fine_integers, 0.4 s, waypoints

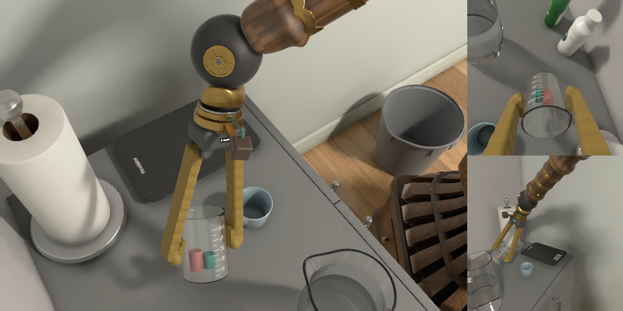R 850 311 122, 12 47 -87, 84 42 34, 86. Camera 780 617 844, 3 -55 -83, -100 -4 -1
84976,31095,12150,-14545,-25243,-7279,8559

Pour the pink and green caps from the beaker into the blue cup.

81938,30415,11899,-16499,-22149,-10083,7598
